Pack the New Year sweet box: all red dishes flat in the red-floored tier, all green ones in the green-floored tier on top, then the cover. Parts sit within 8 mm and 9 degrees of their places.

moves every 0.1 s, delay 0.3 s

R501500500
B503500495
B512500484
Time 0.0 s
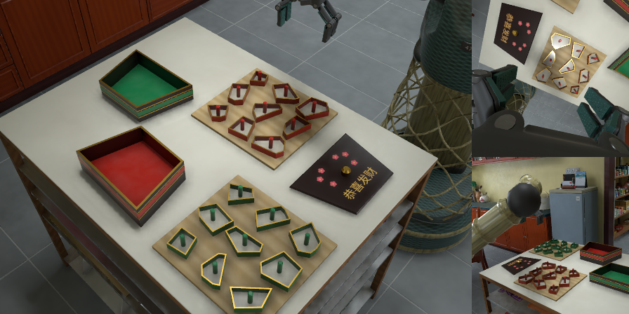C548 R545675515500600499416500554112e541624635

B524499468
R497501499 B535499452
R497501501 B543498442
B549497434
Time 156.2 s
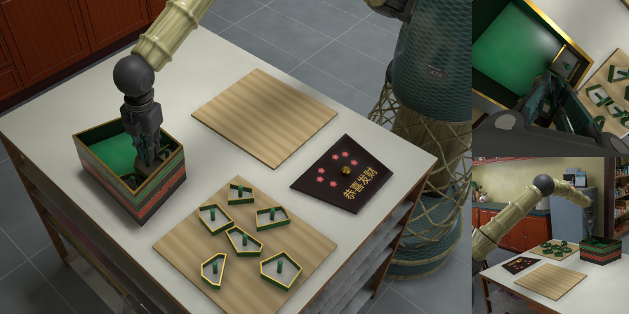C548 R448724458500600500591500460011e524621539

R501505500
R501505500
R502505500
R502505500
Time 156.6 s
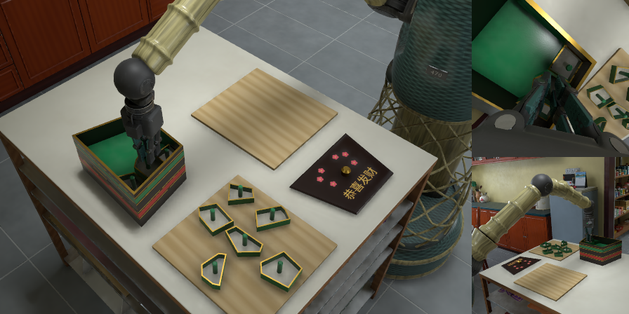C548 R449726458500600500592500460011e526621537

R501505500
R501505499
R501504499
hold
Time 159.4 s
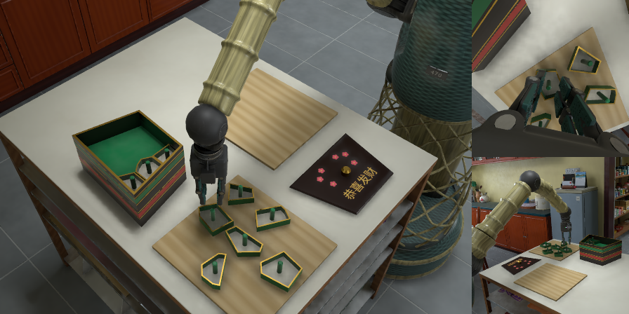C548 R488739435500600500600500497028e541617521

hold
hold
hold
hold
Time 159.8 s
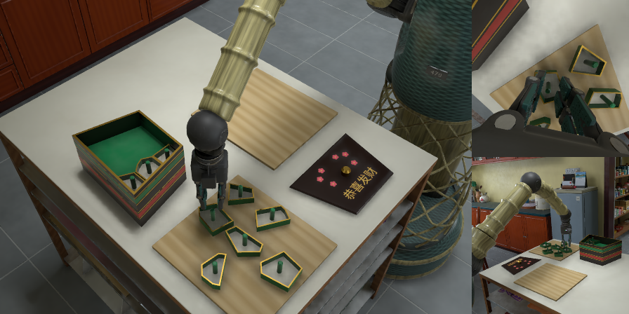C548 R488741435500600500600500498028e540618521

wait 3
R500507499
R501513499
R501515499e496508496
R501512499e496507497
R500506500e498504498
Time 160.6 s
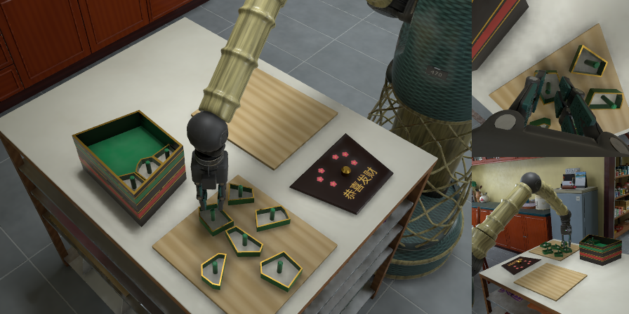C548 R488744435500600500600500498028e540620519

Re500501499
hold
R501499500500500500472
hold
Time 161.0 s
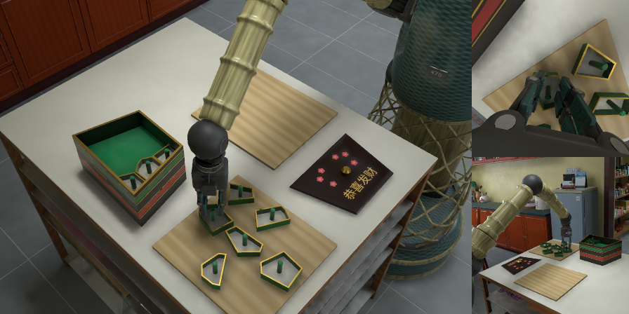C548 R488747434500600500600499498028e539621519

hold
hold
hold
hold
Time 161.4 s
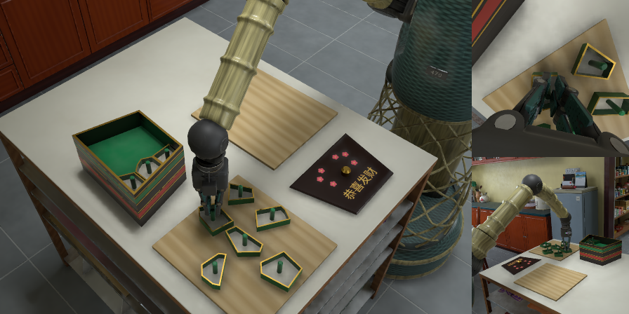C548 R488747434501600500600499498011e539621519

R500488500
R500475500500499501500
R499461501500498501500e505483513
R498454503501496500500e503482517
R495457504500490499500
R493466505500484499500
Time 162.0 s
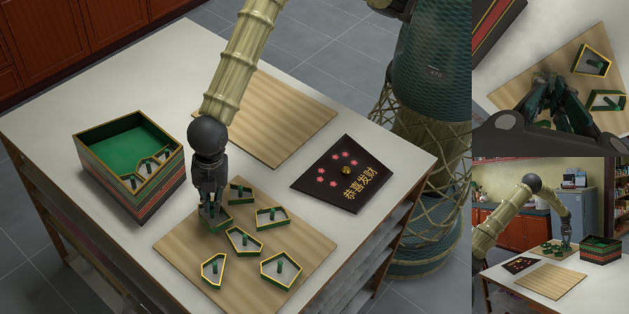C548 R488740434500600500600500499011e541617522

R491473506500481500500
R490477507500481500500
R489480509500481500500
R487483511500480500500e486501519
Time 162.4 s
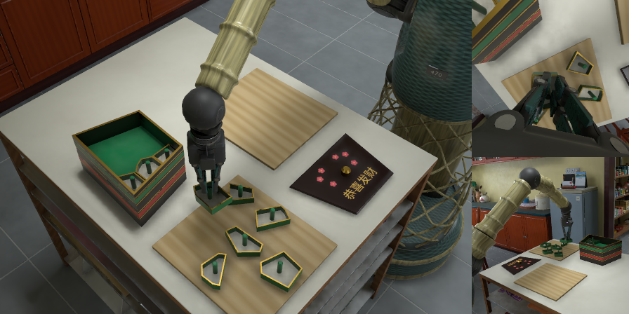C548 R485724437500600500599500516011e539611529

R485486512500480500500e484503519
R484488513500481500500e485503518
R483491513500481500500e486504517
R483493513500480500500e485506516
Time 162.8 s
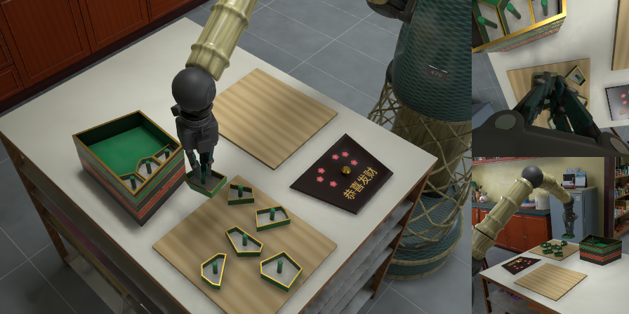C548 R480715441500600500589500545011e534611538

R482495514500480500500e485507516
R481497515500481500500e485507516
R482498515500481500500e485508515
R482499515500481500500e486509515
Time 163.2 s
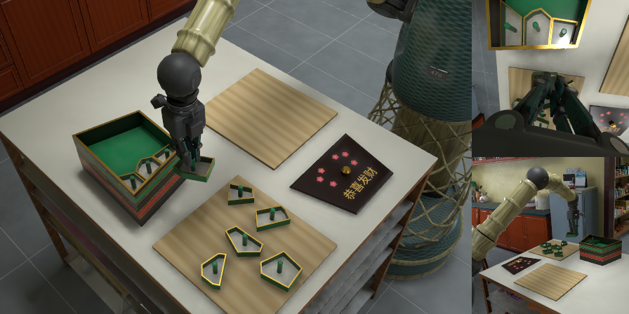C548 R472712446500600500573500569011e528613545

R482500515501481500500e486510515
R482500515500481500500e486510514
R481500515500480500500e487509514
R481499515500480500500e488510514
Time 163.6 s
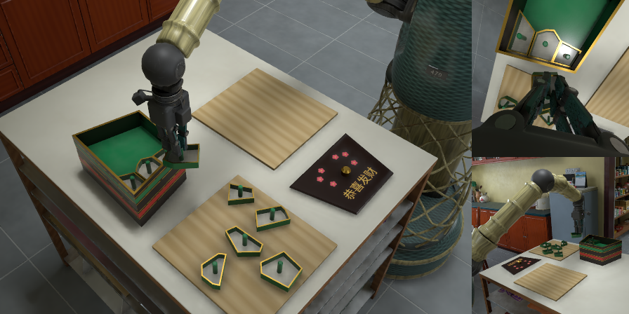C548 R465711452500600500553500585011e523616550

R482499515500481500500
R482500515500481500500
R481500515500481500500
R480501515500481500500
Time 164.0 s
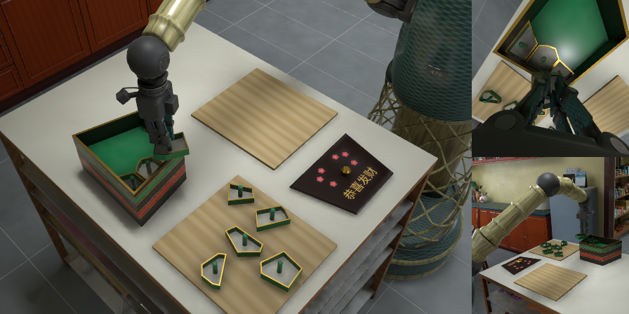C548 R456711460500600500522500597011e516621558

R479502517500483500500
R477503518500486500500e488513513
R482505515500491500500e490512510
R489506510
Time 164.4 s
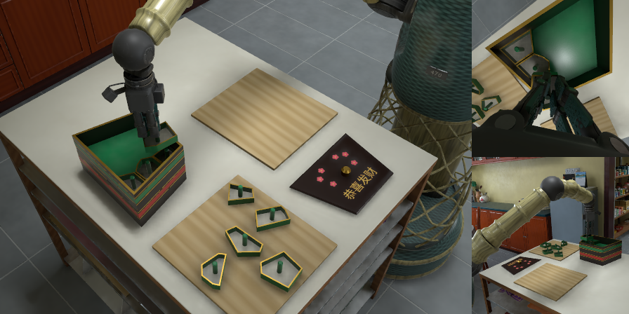C548 R447712466500600500494500600011e512626563

R496504504500499501500
R500500500
hold
hold
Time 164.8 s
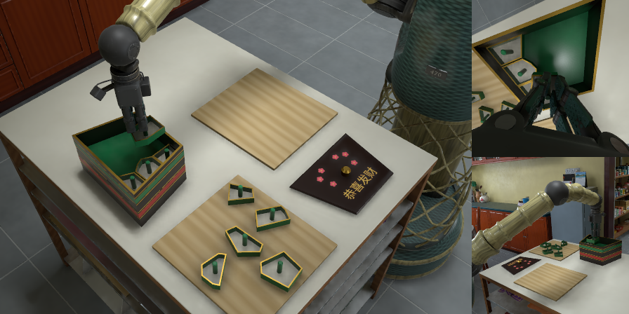C548 R440715472501600500483500599011e509629566

R501504500
R501508499
R501512499
R501514500
